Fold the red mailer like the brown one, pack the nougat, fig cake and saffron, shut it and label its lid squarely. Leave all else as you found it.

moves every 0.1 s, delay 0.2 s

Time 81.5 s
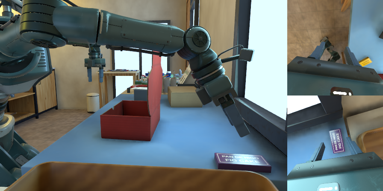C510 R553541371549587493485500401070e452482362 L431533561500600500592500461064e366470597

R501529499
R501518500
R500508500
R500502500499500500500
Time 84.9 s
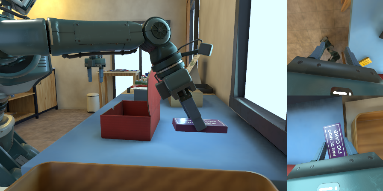C510 R525536370545589500505497400054e430492346 L431533561500600500592501461064e366470597

R439498505500480505500e458527494
R438499505501480504500e455525497
R439499505501480503500e457523501
R444498509501480503500e461520503
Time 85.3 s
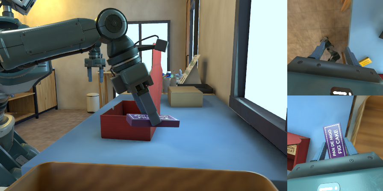C510 R496534373537592512536497407054e406505341 L431533561500600500592501461064e366470597

R453498515501480502500e471515504
R472499528502480502500e489506501
R491500541502480501500e512497499
R506500552502480500500e529488497
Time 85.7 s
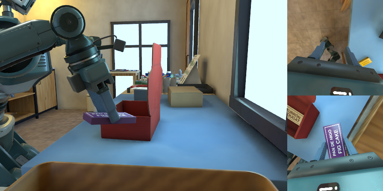C510 R476533376530593521559499419054e394512342 L431533561500600500592501461064e366470597

R513500557503481499500e537483497
R516499560504481499500e544477499
R516499559504481498500e546474503
R516500559505481497500e546473507
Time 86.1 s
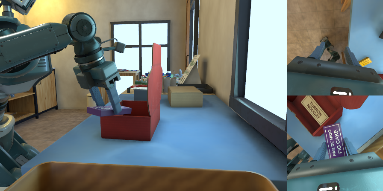C510 R477533400521592533582502443054e409505341 L431533561500600500592500461064e366470597

R516500559505482497500
R516503556505483497500
R515509552505485497500
R513524539504489497500
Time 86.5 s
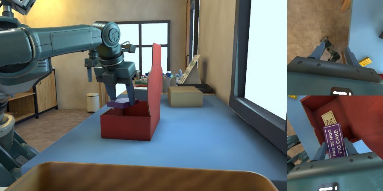C510 R484533425513589543595502468054e430492346 L431533561500600500592501461064e366470597

R510538526502494498500
R505542513
R502537504
R501523500
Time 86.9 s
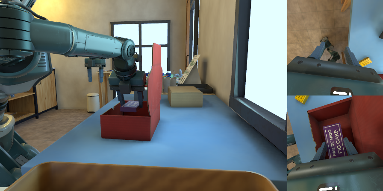C510 R488545441509587549598501481054e442487353 L431533561500600500592501461064e366470597

R501513499500500499518
hold
R500501499500500500500
hold
